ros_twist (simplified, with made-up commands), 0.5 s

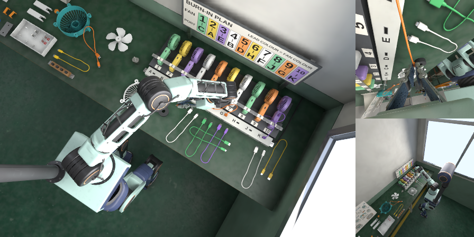R 468 -139 75, -36 58 -73, -84 -53 -1, 7. Base. Camera 204 -298 1232, 16 12 -98, 52 -85 -1

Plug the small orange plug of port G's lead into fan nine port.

twist: {linear: {x: 0.062, y: -0.141, z: 0.217}, angular: {x: -0.52, y: -0.42, z: 0.48}}
gripper: {position: 0.000}
cmd_vel: {linear: {x: 0.000, y: 0.000}, angular: {z: 0.000}}
